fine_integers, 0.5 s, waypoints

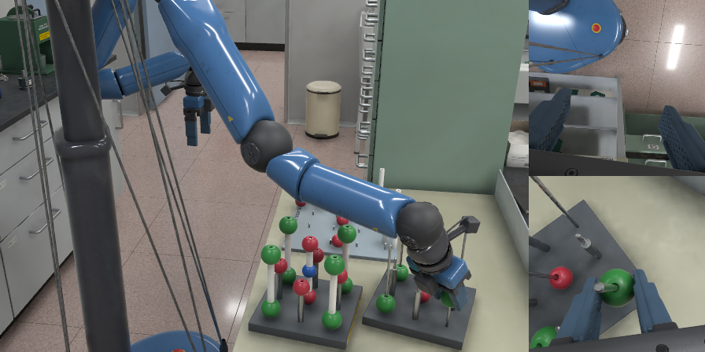R 493 -615 92, 49 20 -85, 37 -93 0, 36. L 196 216 148, 0 0 -100, 54 84 0, 94. Base. Camera -114 -1432 761, 27 87 -41, 96 -29 0
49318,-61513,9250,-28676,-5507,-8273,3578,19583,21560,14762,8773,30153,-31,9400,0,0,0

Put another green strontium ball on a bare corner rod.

49337,-61530,4594,-28685,-5510,-8280,4667,19581,21569,14758,8773,30155,-29,9400,4,-2,0
